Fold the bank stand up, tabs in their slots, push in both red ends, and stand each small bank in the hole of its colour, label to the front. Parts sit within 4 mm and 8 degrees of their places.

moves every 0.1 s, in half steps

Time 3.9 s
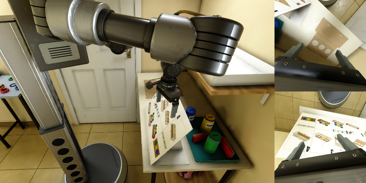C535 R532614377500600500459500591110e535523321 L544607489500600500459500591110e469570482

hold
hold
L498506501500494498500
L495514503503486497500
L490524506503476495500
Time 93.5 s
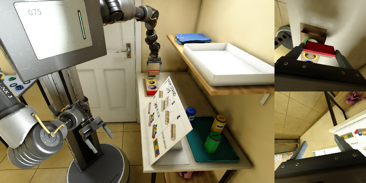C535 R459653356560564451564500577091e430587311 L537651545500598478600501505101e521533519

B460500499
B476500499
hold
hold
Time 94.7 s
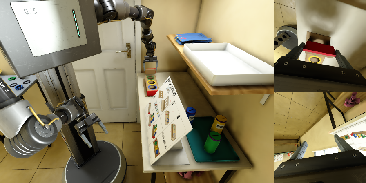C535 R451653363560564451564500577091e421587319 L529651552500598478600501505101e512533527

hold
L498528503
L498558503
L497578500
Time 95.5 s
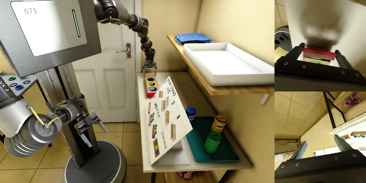C535 R451653363560564451564500577091e421587319 L528667553501598478600500505101e505549527

hold
hold
hold
L502494491
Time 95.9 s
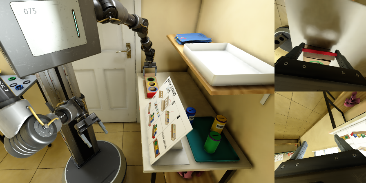C535 R451653363560564451564500577091e421587319 L528666553501598478600500505101e505549527

L501488481500502500500
L501494481
L501504486500504500500
L500508493
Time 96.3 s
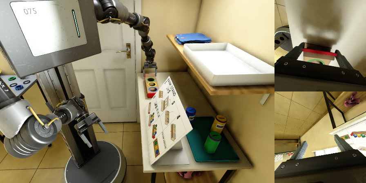C535 R451653363560564451564500577091e421587319 L528666550501598478600500503101e507547527

L501504498
hold
hold
hold
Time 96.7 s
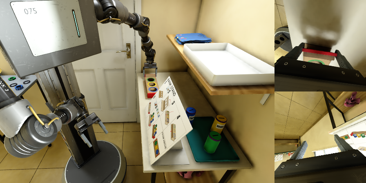C535 R451653363560564451564500577091e421587319 L529666549500598478600500503101e507547527

hold
hold
L499500502516500499500
L500502503533500499500
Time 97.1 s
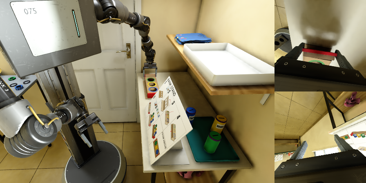C535 R451653363560564451564500577091e421587319 L529667550501599484600500503101e508546527

L500500503549502501500
L499498504558502503500
L496496505560502502500
L496496505560502502500
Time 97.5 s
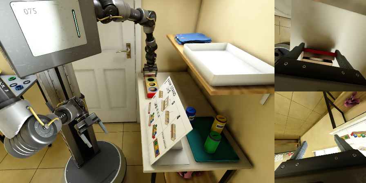C535 R451653363560564451564500577091e421587319 L529667550500599516600500502101e517538523

L498498503556504502500
L500498500548502503500
L501500498529502501500
L501500498
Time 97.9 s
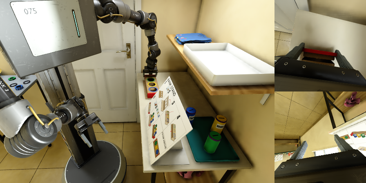C535 R451653363560564451564500577091e421587319 L528666551500589545600500500101e518542520

hold
L499498502502500501500
hold
L500500500
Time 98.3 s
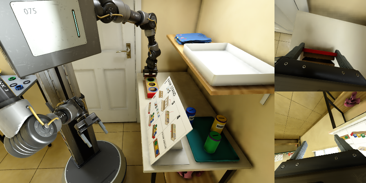C535 R451653363560564451564500577091e421587319 L528666551499588547600501499101e518542520

hold
hold
hold
L500502490
L500506483
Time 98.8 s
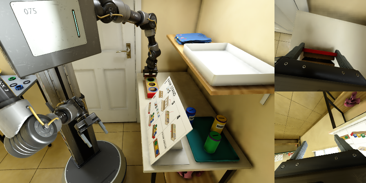C535 R451653363560564451564500577091e421587319 L528667551499588547600501499101e518543520

L500508483500498500500
L500506490500498500509
L501504496
hold
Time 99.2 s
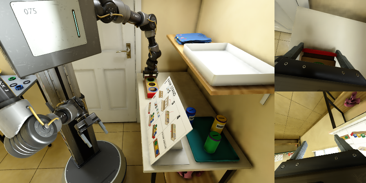C535 R451653363560564451564500577091e421587319 L528668548499588547600501500110e518544519

hold
L500500497
L501510486501496498500
L501518476501492498497
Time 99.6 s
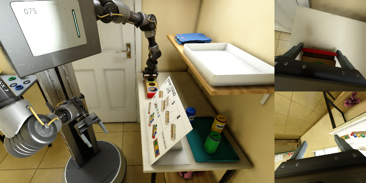C535 R451653363560564451564500577091e421587319 L529668548499588547600501500110e518545519

L501516478
hold
L498500499500500500497
hold
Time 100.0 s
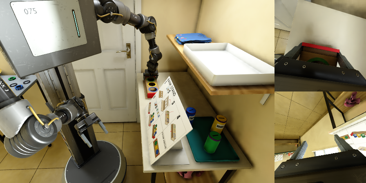C535 R451653363560564451564500577091e421587319 L529671545498588547600500504104e518548518

L499500502500500500497
L500500500
hold
L500500500500500500507
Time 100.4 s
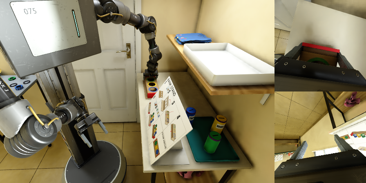C535 R451653363560564451564500577091e421587319 L529671545498588547600500504103e518548518

hold
hold
hold
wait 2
L499500542
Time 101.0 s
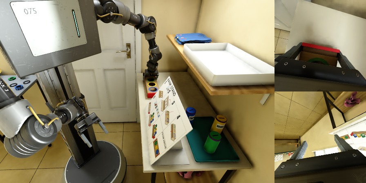C535 R451653363560564451564500577091e421587319 L529671545498588547600500504110e518548518

L496500576498500499500
L496502566484500498500
L498506526470500497500
L502506497461500499500
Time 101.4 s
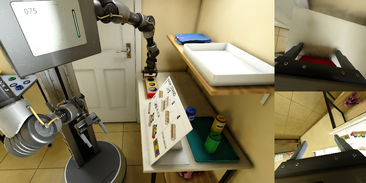C535 R451653363560564451564500577091e421587319 L528672555499592538600500504110e515546521

L500506487458500499500
L500504487457500498500
L500504490458500496500
L500506490460500497500
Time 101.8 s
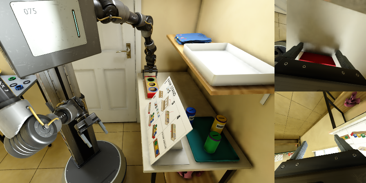C535 R451653363560564451564500577091e421587319 L528673553499599512600500504110e512546524

L500504490461500499465
L499502492474500498500
L500500493488500499460
L500500480
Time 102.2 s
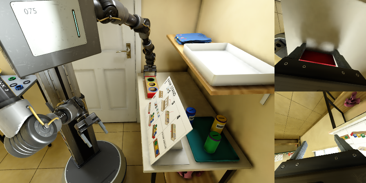C535 R451653363560564451564500577091e421587319 L528673551500600493600500504086e508550525

L501498468
L502498464
L500500470
L501500481
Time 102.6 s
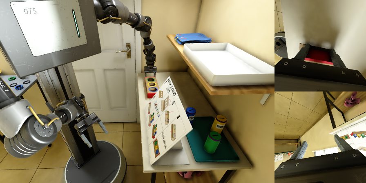C535 R451653363560564451564500577091e421587319 L529673545500600493600500504070e510547525

hold
hold
hold
L498500506
L499496512
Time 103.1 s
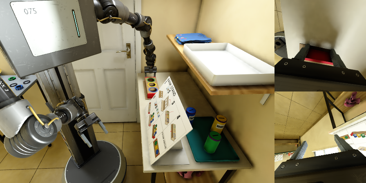C535 R451653363560564451564500577091e421587319 L529673545500600493600500504070e510547525

L500476517
L504452518497496500500
L517442507488484499500
L533448492477470498503
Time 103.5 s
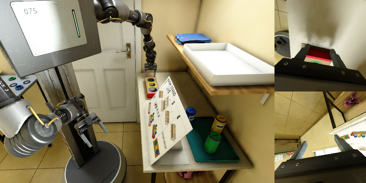C535 R451653363560564451564500577091e421587319 L529667548500600492600500506070e512541526

L549446481466456495500
L557444477462450494500
L563442475460444490500
L567448470464442488500
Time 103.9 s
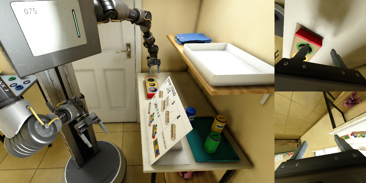C535 R451653363560564451564500577091e421587319 L539657544509596472594502535073e509539528

L573454462467440488500
L579464454472438487500e496496505
L582472446475436487500e515492493
L585480439478436489500e533488482
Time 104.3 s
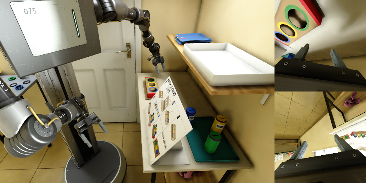C535 R451653363560564451564500577091e421587319 L553649537530587461572505569073e508537529

L586488434480434490500e541484475
L587492433484432491500
L587498430487430490500
L583502427489432492500
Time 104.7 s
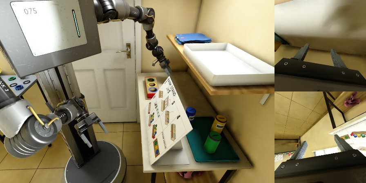C535 R451653363560564451564500577091e421587319 L572647522554579472530512595073e516534525

L579504427490434493500
L575506429492432494500
L566506434496432495500
L556508437498432496500
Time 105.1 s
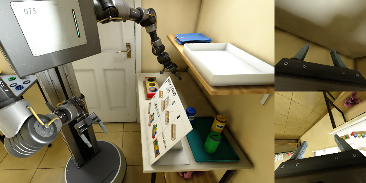C535 R451653363560564451564500577091e421587319 L586648510565576493491517598073e518538522

L544506440501432496500
L534506441501430496500
L523506445504430498500
L514506448504432501500
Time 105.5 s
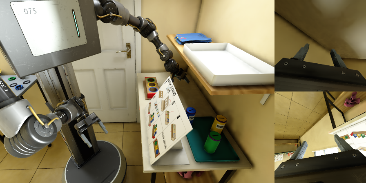C535 R451653363560564451564500577091e421587319 L594649498564574523449518584073e516555516

L501506451505432504500
L492506454506432505500
L478508456507432508500
L468508452504430511500
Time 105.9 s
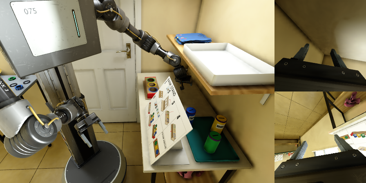C535 R451653363560564451564500577091e421587319 L594651488542574553414514548073e517576497

L462508440503430512500
L460506423503432512500
L460502403503442512500
L463496388502452511500
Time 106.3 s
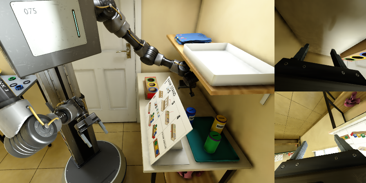C535 R451653363560564451564500577091e421587319 L587651473509575566400506507073e520587472

L469492380501466508500
L475490379501478506500
L479490380499488504500
L485488382
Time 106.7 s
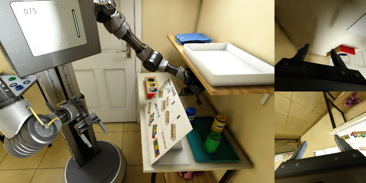C535 R451653363560564451564500577091e421587319 L582650450494575566401502489073e523587452

L488488384499502502500
L490486396499506502500
L493492435
L496496472
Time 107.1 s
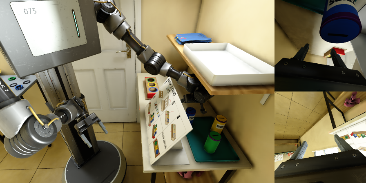C535 R451653363560564451564500577091e421587319 L581648432494575566400501491073e525584439

hold
hold
hold
hold
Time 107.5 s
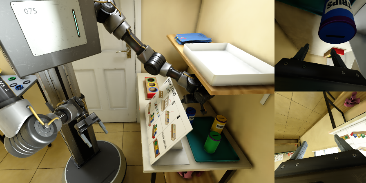C535 R451653363560564451564500577091e421587319 L580647430495575566400500491073e525584438

hold
L504496461500504500497
L505494422500506500500
L500490388500510500500
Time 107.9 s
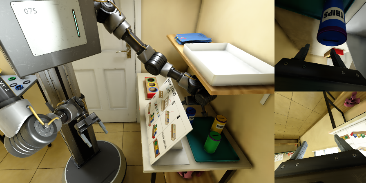C535 R451653363560564451564500577091e421587319 L581647424496575566400500493070e526582432

L494494384499510502497
L491500404497510500500
L493506435498508499500e502456427
L496520485
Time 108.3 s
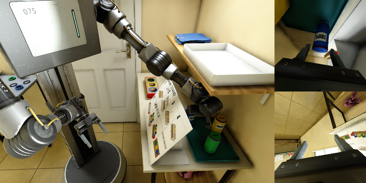C535 R451653363560564451564499577091e421587319 L579647405500575566400500500067e527573415

L500530520
L501538543
L502534544497502500497
L500520530
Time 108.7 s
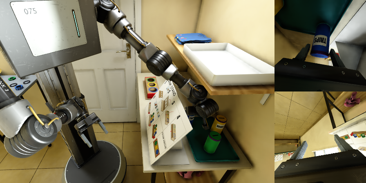C535 R451653363560564451564500577091e421587319 L580653411500576565400500500064e527574417

L499508514500500500497
hold
L500500497500500500497
hold
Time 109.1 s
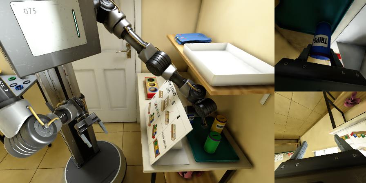C535 R451653363560564451564500577091e421587319 L579654412500576565400500500058e527575419

L500500500500500500497
hold
L500500500500500500497
hold
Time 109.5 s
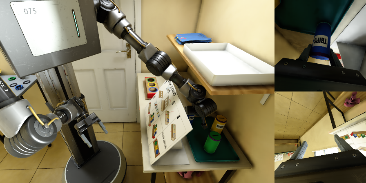C535 R451653363560564451564500577091e421587319 L580654412500576565400500501055e527575418

L500496500
L502478501501502498500
L508458509504504495500
L523448527511510486500
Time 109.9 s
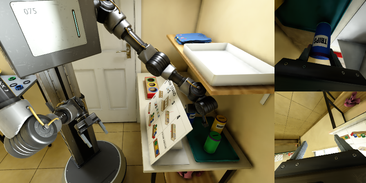C535 R451653363560564451564500577091e421587319 L581649413504575566400502503055e526578423

L537446545519516477500
L536458559519520477500
L529470569514520481500e496528596
L515482588505520486500
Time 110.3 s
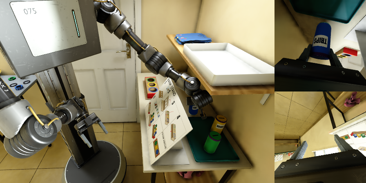C535 R451653363560564451564500577091e421587319 L587642424523566572403516517055e526583437

L503488604496520492500
L493490617490518497500
L486494619486516502500
L482496616484516505500
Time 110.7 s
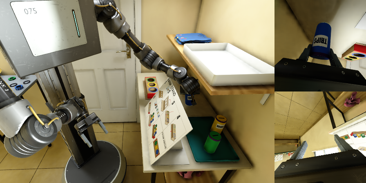C535 R451653363560564451564500577091e421587319 L586640444531570565405518526055e519589465

L480498612484516508500
L475498611484516508500
L471500610484520511500
L466500609486528512500
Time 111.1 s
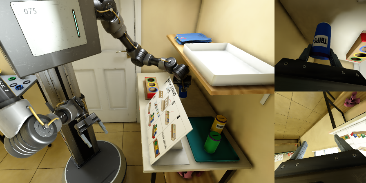C535 R451653363560564451564500577091e421587319 L582640465534578552408516535055e504593485

L462498606488536513500
L456494600493546512500e392528535
L451490586497556510500e394526519
L450488565502564507500e405518517
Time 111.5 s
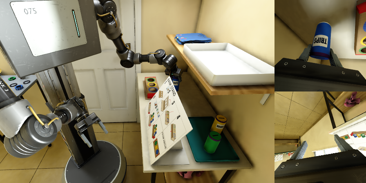C535 R451653363560564451564500577091e421587319 L572639486541585533425511565055e483599492

L449488542505566504500
L452488522508566499500
L453490510510566497500
L450492503509566494500
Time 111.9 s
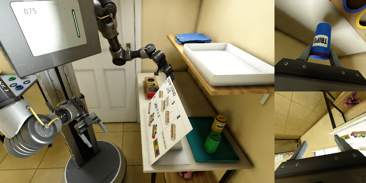C535 R451653363560564451564500577091e421587319 L563637490553583516461507592055e467597500

L444492501508566493500
L437496498506566492500
L426500495506566492500
L409508492506560489500
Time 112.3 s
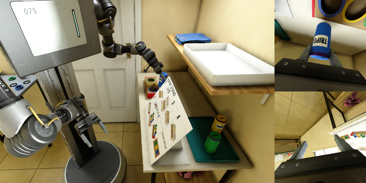C535 R451653363560564451564500577091e421587319 L552636490559580497500504600055e449588512

L398516490505554486500
L412524492504538488500
L440526493503524492500
L472520497501510496500
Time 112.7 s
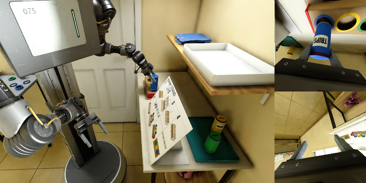C535 R450653363560564451564499577091e421587319 L534640488562576482529500596055e430584511

hold
hold
L500500500
hold
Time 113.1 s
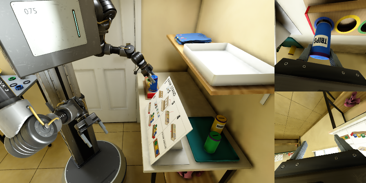C535 R451653363560564451564500577091e421587319 L534641488563576481529500596055e428584510

hold
hold
hold
L497504500499502502500
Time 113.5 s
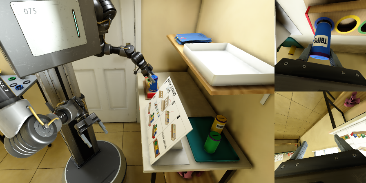C535 R451653363560564451564500577091e421587319 L534641488563576481529500596055e428584510

L496510499
L496518499
L498522499
L498516499
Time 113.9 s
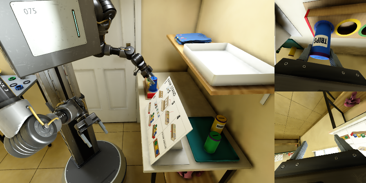C535 R451653363560564451564500577091e421587319 L533645488562576480530500595055e428585509

hold
hold
hold
L500520500
L500540500
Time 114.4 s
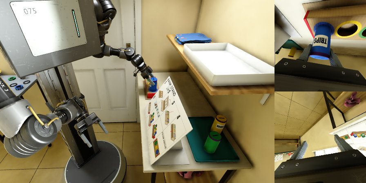C535 R451653363560564451564500577091e421587319 L533648488562576480530500595055e428586508

L500550500e503524472
L500542500502500501500e503520475
L500524500
hold
